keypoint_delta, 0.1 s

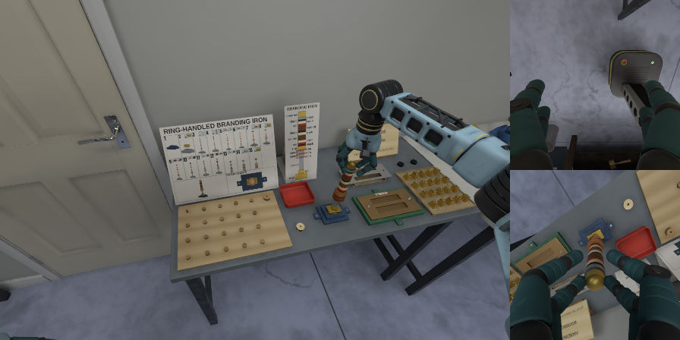R 287 475 489, 1 100 0, -95 1 31, 26, tips 19 -21 131, 19 21 131, -19 18 133, -19 -19 133. L -402 514 37, 0 100 0, 98 0 21, 112, tips 19 66 131, 19 -66 131, -19 -66 131, -19 66 131. Base. Head -12 45. Camera 1523, 0 71 71, 100 0 0

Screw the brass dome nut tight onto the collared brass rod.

R492501508481499480517499516t500500500i500500500m500491497r500509497 L500500500 B500500500
